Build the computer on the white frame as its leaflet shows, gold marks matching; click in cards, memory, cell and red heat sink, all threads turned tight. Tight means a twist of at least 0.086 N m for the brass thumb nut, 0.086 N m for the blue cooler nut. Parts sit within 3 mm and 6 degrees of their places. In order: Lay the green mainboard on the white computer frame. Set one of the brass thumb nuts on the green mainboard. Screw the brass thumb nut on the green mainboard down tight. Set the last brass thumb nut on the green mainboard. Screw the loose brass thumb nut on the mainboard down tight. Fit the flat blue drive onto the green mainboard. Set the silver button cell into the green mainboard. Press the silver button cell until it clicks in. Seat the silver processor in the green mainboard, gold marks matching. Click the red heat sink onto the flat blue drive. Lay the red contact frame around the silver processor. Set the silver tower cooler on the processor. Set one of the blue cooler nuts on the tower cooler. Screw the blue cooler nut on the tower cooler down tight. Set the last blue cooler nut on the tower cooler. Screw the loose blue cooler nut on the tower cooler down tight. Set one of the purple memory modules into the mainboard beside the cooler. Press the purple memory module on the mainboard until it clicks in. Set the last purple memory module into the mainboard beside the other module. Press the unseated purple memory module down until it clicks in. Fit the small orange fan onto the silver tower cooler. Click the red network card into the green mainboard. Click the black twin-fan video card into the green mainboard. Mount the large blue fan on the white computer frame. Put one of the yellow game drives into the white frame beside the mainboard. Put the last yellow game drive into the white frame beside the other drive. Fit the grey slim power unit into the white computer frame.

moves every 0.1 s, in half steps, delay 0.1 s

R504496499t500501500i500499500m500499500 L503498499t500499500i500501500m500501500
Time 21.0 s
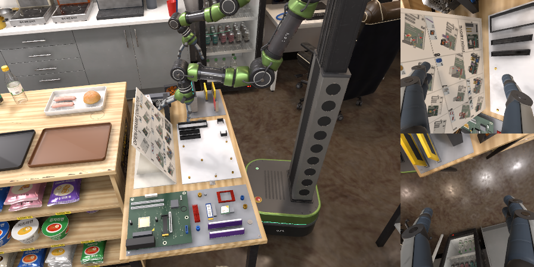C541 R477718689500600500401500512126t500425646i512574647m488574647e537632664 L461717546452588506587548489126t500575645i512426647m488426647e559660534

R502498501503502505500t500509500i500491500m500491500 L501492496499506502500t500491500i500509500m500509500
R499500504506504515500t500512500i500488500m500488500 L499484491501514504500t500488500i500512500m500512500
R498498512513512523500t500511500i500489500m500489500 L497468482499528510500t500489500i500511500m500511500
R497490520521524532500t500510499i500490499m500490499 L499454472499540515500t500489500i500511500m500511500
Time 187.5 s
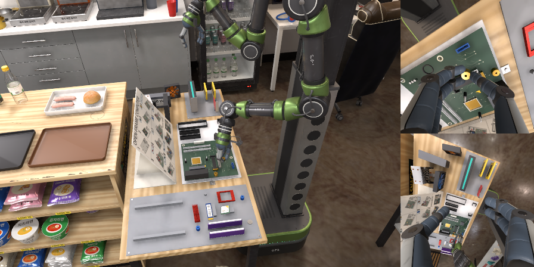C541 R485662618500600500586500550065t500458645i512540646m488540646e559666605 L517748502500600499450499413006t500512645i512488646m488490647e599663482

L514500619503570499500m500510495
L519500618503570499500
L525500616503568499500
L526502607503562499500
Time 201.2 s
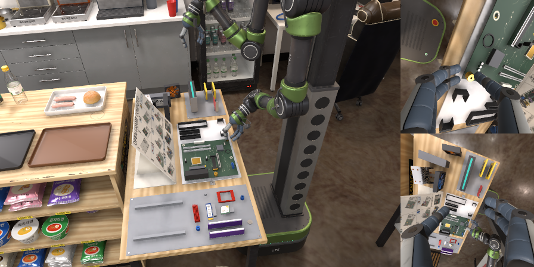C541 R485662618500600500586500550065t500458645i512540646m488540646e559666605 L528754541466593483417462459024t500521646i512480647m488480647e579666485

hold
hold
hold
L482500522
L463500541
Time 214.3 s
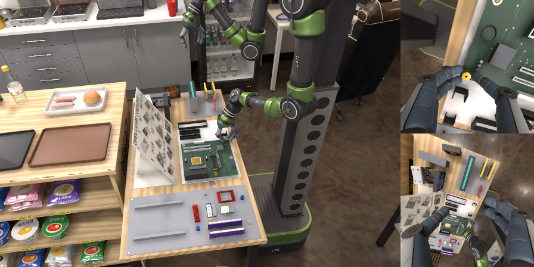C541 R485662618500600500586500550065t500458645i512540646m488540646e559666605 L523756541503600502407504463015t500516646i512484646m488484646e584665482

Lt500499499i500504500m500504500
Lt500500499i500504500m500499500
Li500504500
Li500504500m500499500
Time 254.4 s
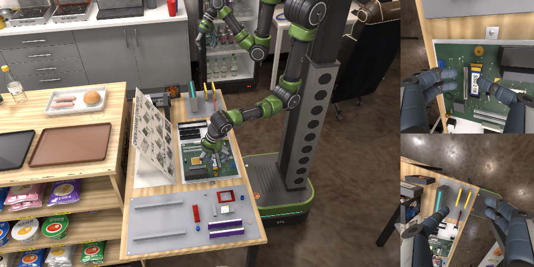C541 R503690666500600500586500550065t500458645i512540646m488540646e577694653 L511750493522597501403522499031t500524629i512476631m488477631e589694538

L550498380503532511500
L550498380503532511500
L551498379503532511500
L551498379503532511500
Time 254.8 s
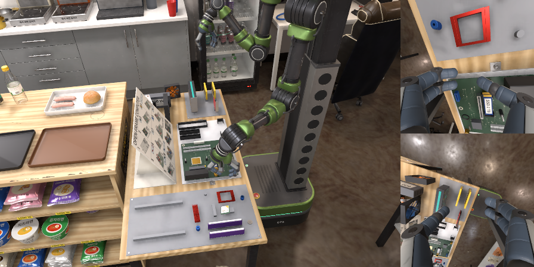C541 R503690666500600500586500550065t500458645i512540646m488540646e577694653 L519750473516599499403516517031t500524629i512476631m488477631e587693533

L551498379501534510500
L550498380501534510500
L552498381501534510500
L552500381503532511500
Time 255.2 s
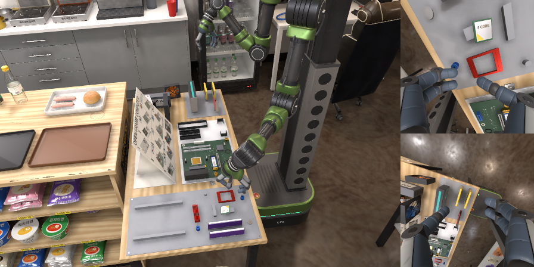C541 R503690666500600500586500550065t500458645i512540646m488540646e577694653 L527750453510600498407510536031t500524629i512476631m488477631e583691521

L551502383503532511500
L544510393502530508500
L538518411502526508500
L527528437501520506500
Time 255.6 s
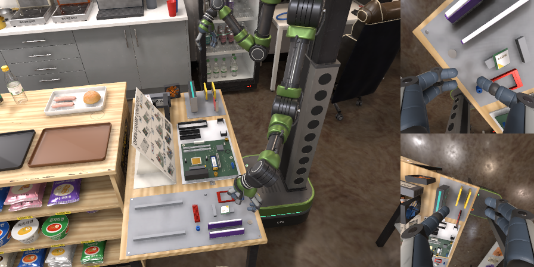C541 R503690666500600500586500550065t500458645i512540646m488540646e577694653 L535751433503600499415503553031t500524629i512476631m488477631e580685504

L517530461501514506500
L509526482501510503500
L506518494499506502500
hold
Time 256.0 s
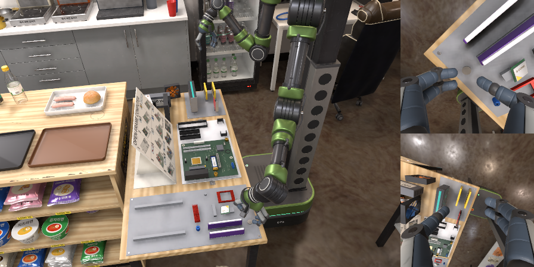C541 R503690666500600500586500550065t500458645i512540646m488540646e577694653 L539756424500600500421500561031t500524629i512476631m488477631e579679493

hold
L502500501
hold
hold
hold
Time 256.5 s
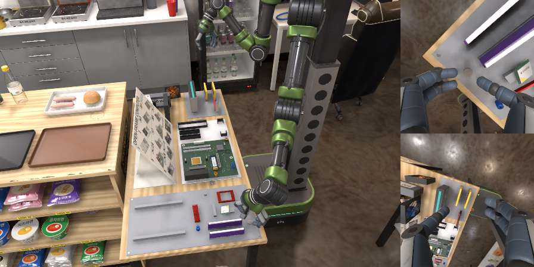C541 R503690666500600500586500550065t500458645i512540646m488540646e577694653 L539758424500600500422500562031t500524629i512476631m488477631e579679492

hold
hold
hold
L502496504
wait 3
L501498503
L501502503
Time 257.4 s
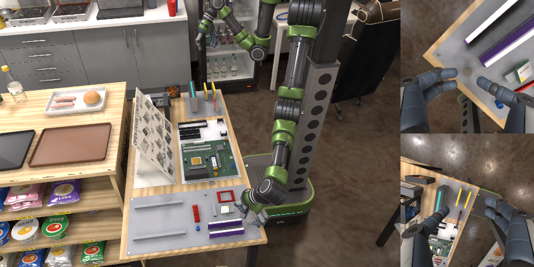C541 R503690666500600500586500550065t500458645i512540646m488540646e577694653 L539758424500600500422500562031t500524629i512476631m488477631e579679493

L501508506
L503510507
L503512507500502500500
L502512504
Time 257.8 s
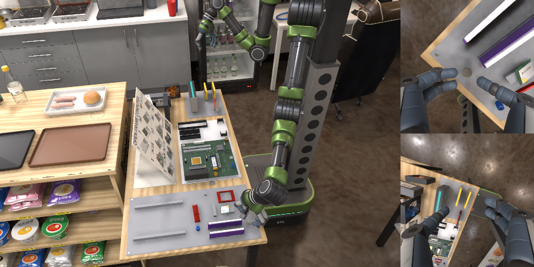C541 R503690666500600500586500550065t500458645i512540646m488540646e577694653 L539759425500600500422500562031t500524629i512476631m488477631e579679493

L502512504
L502512501
L501512503
L502510501
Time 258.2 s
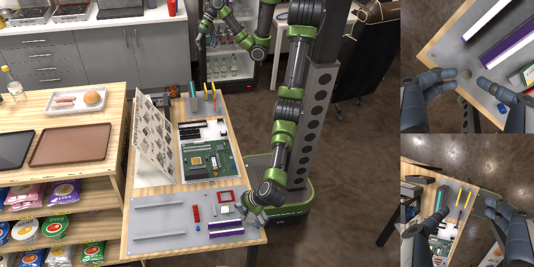C541 R503690666500600500586500550065t500458645i512540646m488540646e577694653 L539762425500600500422500563031t500524629i512476631m488477631e579679492

L502508501
L502506501
L502504501
hold
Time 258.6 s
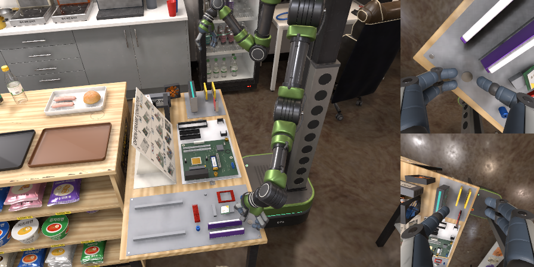C541 R503690666500600500586500550065t500458645i512540646m488540646e577694653 L539763425500600500422500563031t500524629i512476631m488477631e578678491

L501502503
L502504501t500501501
L502506501
L502498501
hold
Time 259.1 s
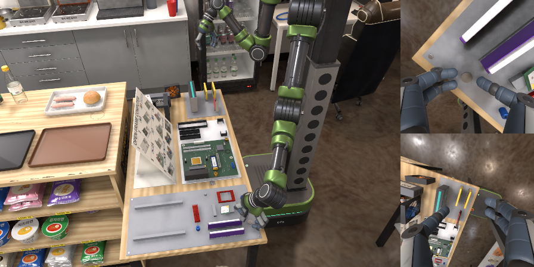C541 R503690666500600500586500550065t500458645i512540646m488540646e577694653 L539764425500600500422500563031t500524629i512476631m488477631e578677491

hold
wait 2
Lt500502501
Lt500496501i500505500m500505500
hold
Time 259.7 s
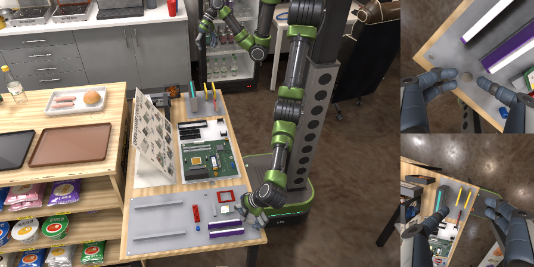C541 R503690666500600500586500550065t500458645i512540646m488540646e576694653 L539763425500600500422500563031t500524629i512476631m488477631e578678491

Lt500495500i500505500m500505500
Lt500495500i500505500m500505500
Lt500495500i500505500m500505500
L503498502t500495500i500505500m500505500
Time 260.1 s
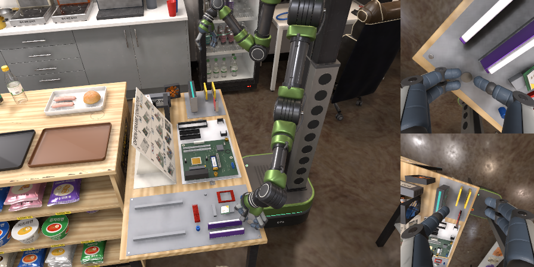C541 R503690666500600500586500550065t500458645i512540646m488540646e576694653 L539763425500600500422500563019t500518629i512483631m488483631e578678491

Lt500495500i500505500m500505500
Lt500495500i500505500m500505500
Lt500495500i500505500m500505500
Lt500501500i500500499m500505500
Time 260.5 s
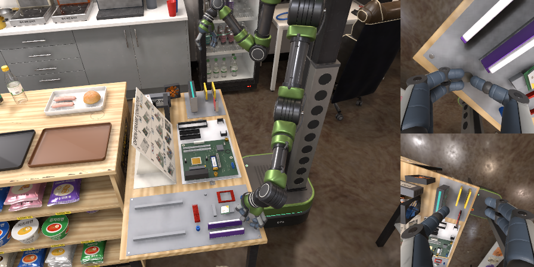C541 R503690666500600500586500550065t500458645i512540646m488540646e576694653 L539763425500600500422500563008t500513629i512487631m488488631e578678491

Lt500499500i500502499m500501499
Lt500498499i500503498m500502498
Lt500496498i500504498m500502498
hold
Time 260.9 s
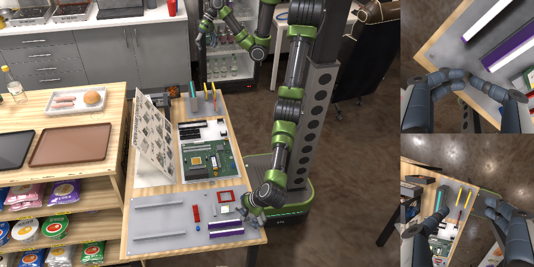C541 R503690666500600500586500550065t500458645i512540646m488540646e577694653 L539763425500600500422500563007t500513629i512487631m488490631e578678491

hold
L502496501
L502492501
L502488501
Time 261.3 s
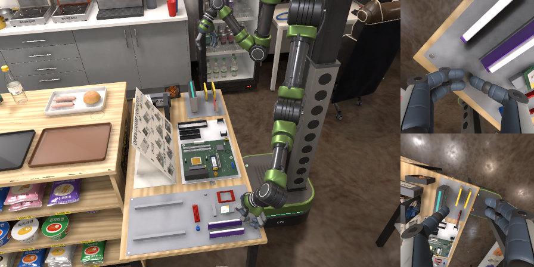C541 R503690666500600500586500550065t500458645i512540646m488540646e576694653 L539763425500600500422500563007t500512629i512487631m488490631e578678491

L501482503
L500472507500502500500
L499464516500504500500
L495458539500508500500
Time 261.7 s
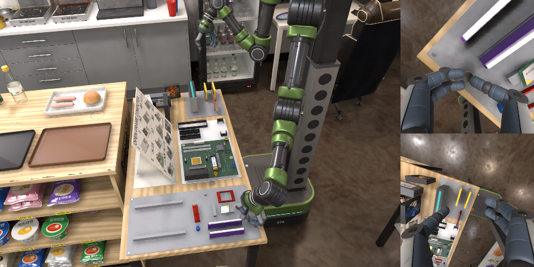C541 R503690666500600500586500550065t500458645i512540646m488540646e576694653 L539760425500600500422500563007t500512629i512487631m488490631e579679493

L491458565500512500500
L488468596502514501500
L484480617502518501500
L484490629502518501500
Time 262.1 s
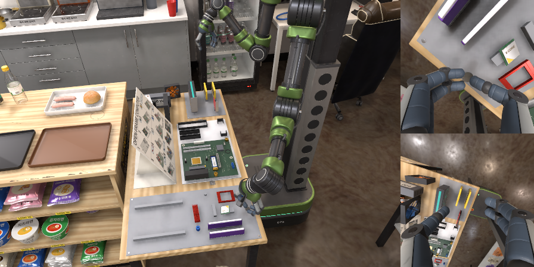C541 R503690666500600500586500550065t500458645i512540646m488540646e576694653 L537754436500600500427500568007t500512629i512487631m488490631e580684502

L482496632500520500500
L482498632500518500500
L482498632500520500500
L482498632502518501500
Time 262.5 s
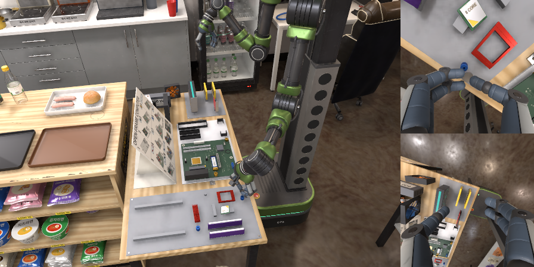C541 R503690666500600500586500550065t500458645i512540646m488540646e576694653 L534753458500600499435500576007t500512629i512487631m488490631e584691520

L482498632502520501500
L482500632502518501500
L482500632502520501500
L482500632502518501500
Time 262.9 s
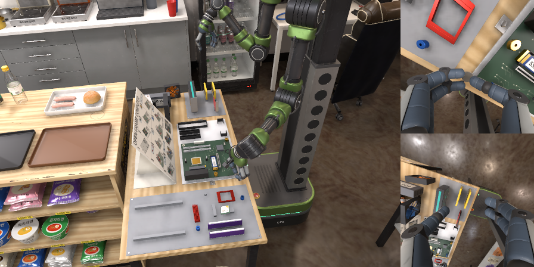C541 R503690666500600500586500550065t500458645i512540646m488540646e576694653 L530753480500600500444500583007t500512629i512487631m488490631e590693534

L482498632502520501500
L483498631502518501500m500501499
L484498629502518501500
L486502618502518501500
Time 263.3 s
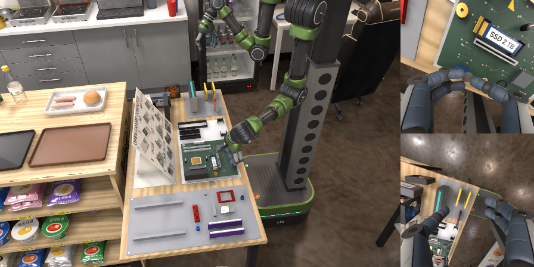C541 R503690666500600500586500550065t500458645i512540646m488540646e576694653 L527753502500600500453500588007t500512629i512487631m488490631e598694544

L488506603502516501500
L490512578502512501500
L494518555502508501500
L496518533502506501500m500501500
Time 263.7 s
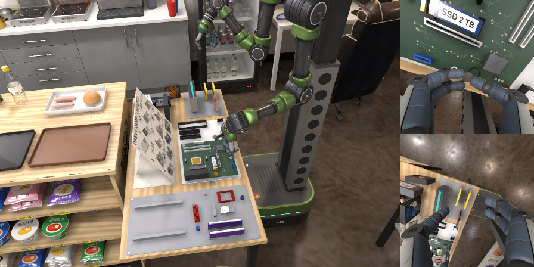C541 R503690666500600500586500550065t500458645i512540646m488540646e576694653 L524755519500600500461500592007t500512629i512487631m488490631e605693548

L498514518t500497499
L500508507
hold
hold
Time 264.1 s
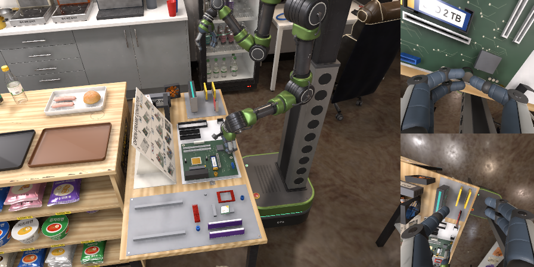C541 R503690666500600500586500550065t500458645i512540646m488540646e576694653 L524757522500600500463499593007t500512629i512487631m488490631e606693548

hold
hold
hold
hold
L501500498
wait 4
L501502498
L502504497498502499500
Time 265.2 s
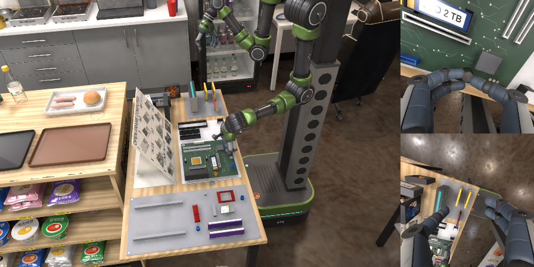C541 R503690666500600500586500550065t500458645i512540646m488540646e576694653 L524757522499600501463499593007t500512630i512487631m488490631e606693547

L502506497
L501508498
L502508501
L502508501
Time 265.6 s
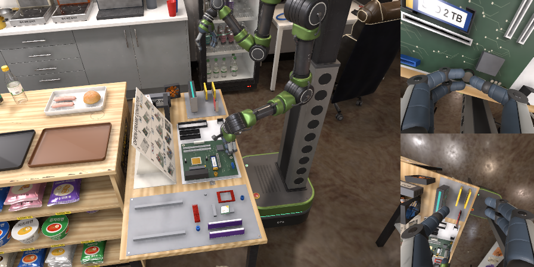C541 R503690666500600500586500550065t500458645i512540646m488540646e576694653 L524758521500600500464500593007t500512630i512487631m488490631e605693547

L503506499
L503506499
L500498500t500496498
hold
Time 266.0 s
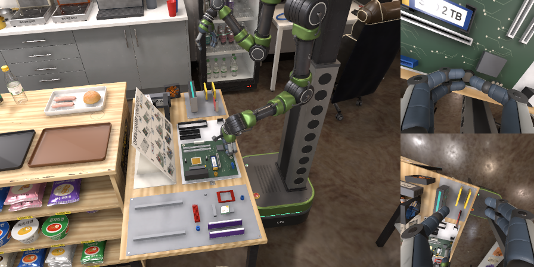C541 R503690666500600500586500550065t500458645i512540646m488540646e576694653 L524760522500600500464500593007t500512630i512487631m488490631e605693547

hold
hold
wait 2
Lt500497498m500501500
L501498498t500499499i500501499
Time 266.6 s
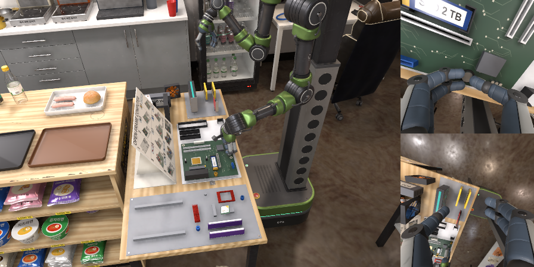C541 R503690666500600500586500550065t500458645i512540646m488540646e576694653 L524759522500600500464500593007t500512630i512487631m488490631e605693547

Lt500501500i500499500m500499500
Lt500502500i500498500m500498500
Lt500504500i500496500m500496500
Lt500505500i500495500m500495500
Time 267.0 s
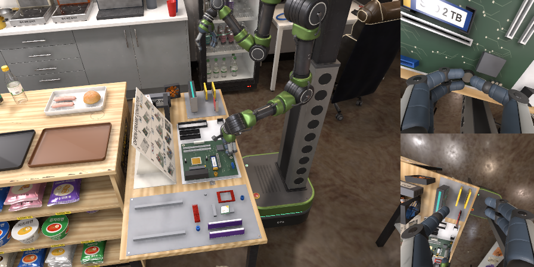C541 R503690666500600500586500550065t500458645i512540646m488540646e576694653 L524759521500600500464500593010t500514629i512486631m488488631e605693547

Lt500505500m500494500
Lm500495499
Lm500497499
hold
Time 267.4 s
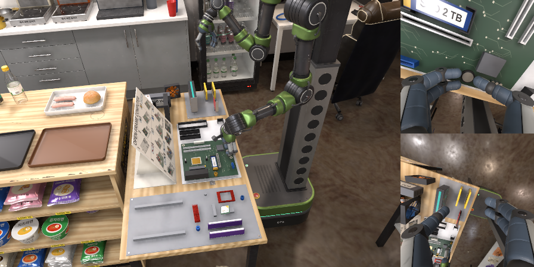C541 R503690666500600500586500550065t500458645i512540646m488540646e576694653 L524759521500600500464500593020t500519630i512482631m488482631e605693547

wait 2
L503492495494498499500
L506486490488498497500
L509484482478498494500
L509490477475500492500
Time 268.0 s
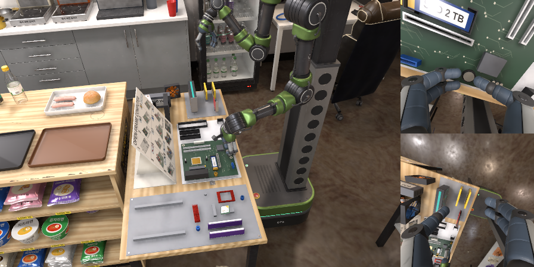C541 R503690666500600500586500550065t500458645i512540646m488540646e576694653 L524758521501600497463503593021t500519630i512482631m488482631e606693547

L507498481477500491500
L507508488
L506514494492500498500
L506516499
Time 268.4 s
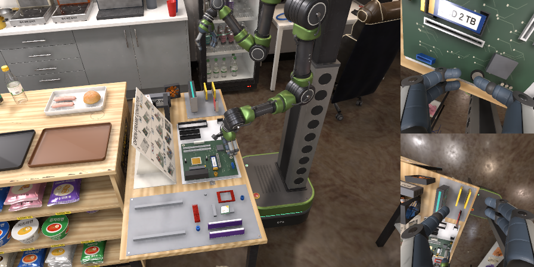C541 R503690666500600500586500550065t500458645i512540646m488540646e576694653 L525758517506599485463516592021t500519630i512482631m488482631e606693547

L504516500
L506516499
L506514499
Lt500502503
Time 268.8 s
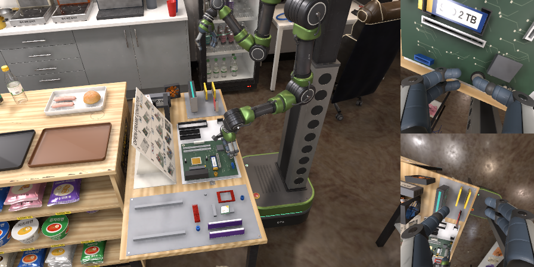C541 R503690666500600500586500550065t500458645i512540646m488540646e577694653 L525759517505598483463517591019t500517627i512482631m488482631e607693547

L507512497t500503503
Lt500504504
Lt500504505
Lt500505505
L507504497
L507492497t500506505
L507484497t500506505
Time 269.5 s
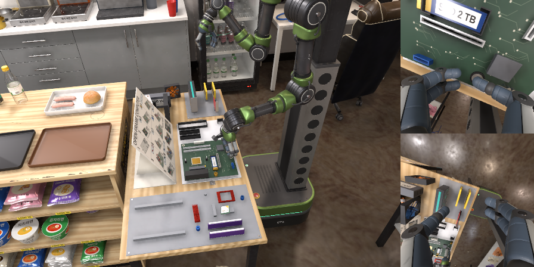C541 R503690667500600500586500550065t500458645i512540646m488540646e576694653 L525759517505599484463517591019t500517628i512482631m488482631e607693547

L506478499t500505504
L504480500
Lt500499499
L502492501t500497497
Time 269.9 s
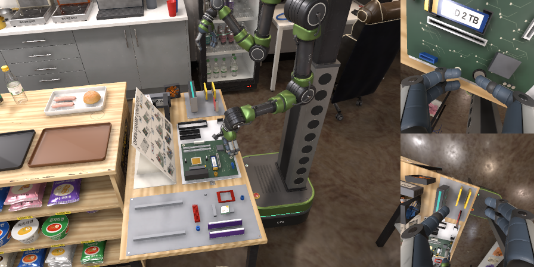C541 R502690666500600500586500550065t500458645i512540646m488540646e576694653 L526756517506598483463517591024t500523633i512482631m488482631e607693547

Lt500497497
hold
hold
L500490488502494501500t500504500i500496500m500496500
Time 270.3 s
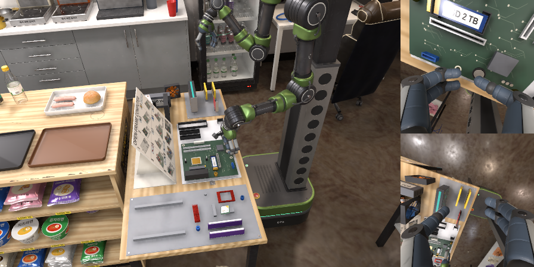C541 R503690666500600500586500550065t500458645i512540646m488540646e576694653 L526756517506598483463518591021t500520630i512482631m488482631e607693547

L499480476502486501500t500510500i500490500m500490500
L494478449502476504500
L490482424504468505500
L486488397504458505500
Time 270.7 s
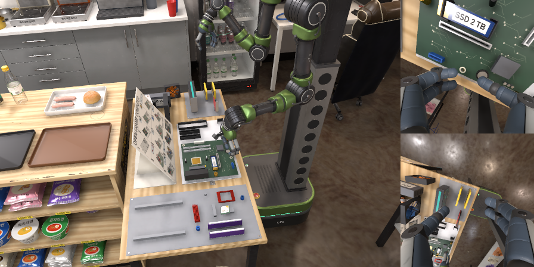C541 R503690666500600500586500550065t500458645i512540646m488540646e576694653 L526753514506599485457517589036t500527630i512475631m488474631e606693547

L484494380506452506500
L483498370503448507500
L484500366505446508500
L484500366503446507500
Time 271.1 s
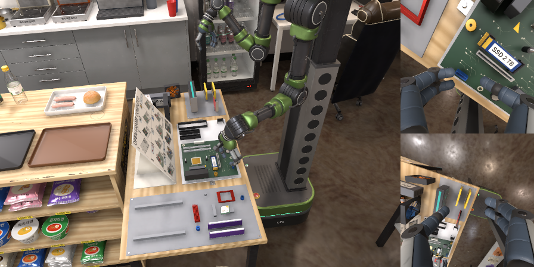C541 R502690666500600500586500550065t500458645i512540646m488540646e576694653 L523752495506599490435512575041t500530630i512472631m488472631e597694543

L484498366503446507500
L484498366503446507500
L484498366505446508500
L484498366505446508500
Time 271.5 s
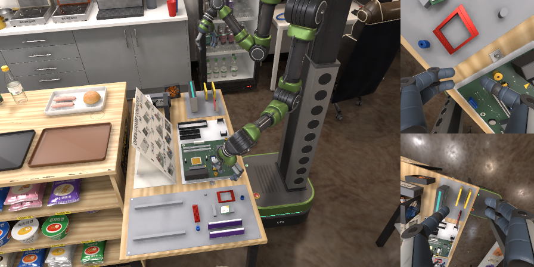C541 R503690666500600500586500550065t500458645i512540646m488540646e576694653 L520752473505600494415507552041t500530630i512472631m488472631e588693533

L485498368503448507500
L484500380503452507500
L487504396501458506500
L490510421501466506500
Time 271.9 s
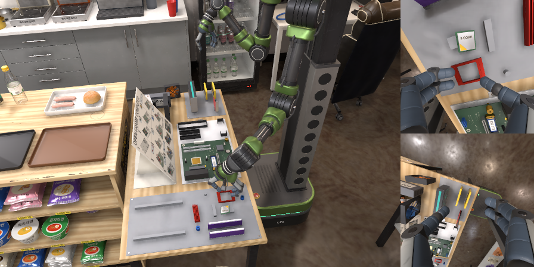C541 R503690666500600500586500550065t500458645i512540646m488540646e577694653 L517752450502600499403503524041t500530630i512472631m488472631e580690519

L494516445501474503500
L498516468501484503500
L499514486499490502500
hold
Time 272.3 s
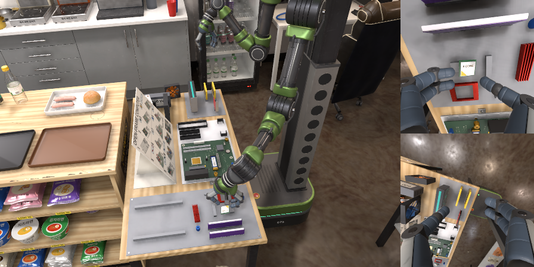C541 R503690666500600500586500550065t500458645i512540646m488540646e577694653 L516755439500600501400500507041t500530630i512472631m488472631e577687511

L501502498
L502500501
hold
hold
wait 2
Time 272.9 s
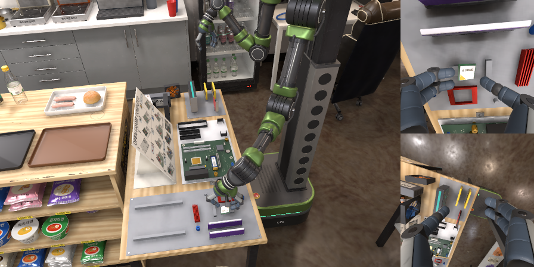C541 R503690666500600500586500550065t500458645i512540646m488540646e577694653 L515756438500600500400500505041t500530630i512472631m488472631e577687511

L502496504
hold
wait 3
L499500502500500496500t500495500i500506500m500505500
L498502503500500488500
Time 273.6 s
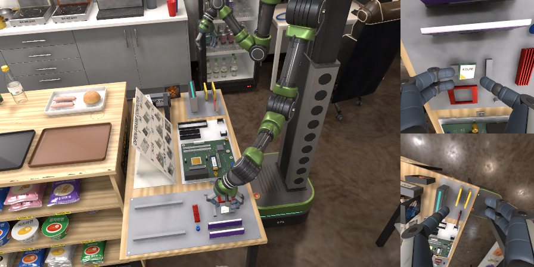C541 R503690666500600500586500550065t500458645i512540646m488540646e577694653 L515756439500600500400500505041t500530630i512472631m488472631e577687511

L496506502500500481500t500495500m500505500
L495508504499500478500t500498499i500502499m500501500
L496508502498500480500t500496498i500503498m500503499
L498508503t500499500i500501500m500501500
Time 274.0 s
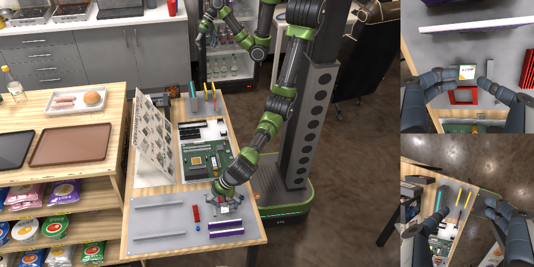C541 R503690666500600500586500550065t500458645i512540646m488540646e577694653 L515757439509600500400509505030t500524630i512477631m488477631e574686510

L501510503t500497499i500502499m500502499
L503510502t500501501i500499501m500500501
L502510501t500500501m500501501
L502508501i500499501
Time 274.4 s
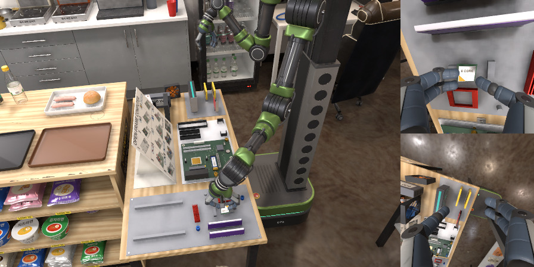C541 R503690666500600500586500550065t500458645i512540646m488540646e577694653 L515759439514599500401514505027t500522629i512479630m488478630e572685509

L502508501
L502506501
L502504501
L502506501m500499500
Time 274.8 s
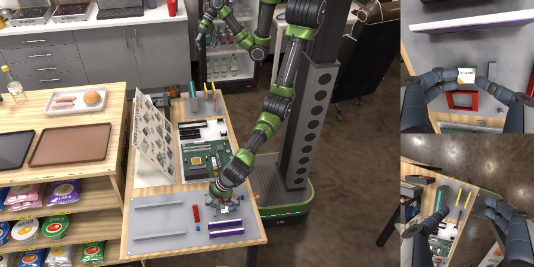C541 R503690666500600500586500550065t500458645i512540646m488540646e577694653 L515761439514599499401514505027t500523630i512478631m488479631e572685508

hold
L502498501
hold
hold
